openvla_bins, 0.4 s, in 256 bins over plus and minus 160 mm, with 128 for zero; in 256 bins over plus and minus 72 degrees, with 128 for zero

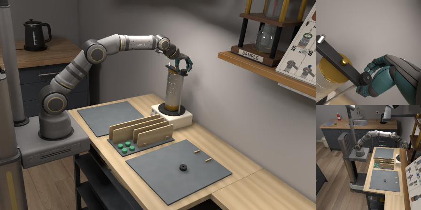R 131 -173 1508, 15 84 53, 86 -38 35, 38, tips 12 13 105, 20 64 105, 5 63 105. Base. Camera 1663, 8 -89 -44

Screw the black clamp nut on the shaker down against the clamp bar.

128 127 127 121 90 103 116 128 128 128 128 128 128 128 128 128 128 128 128
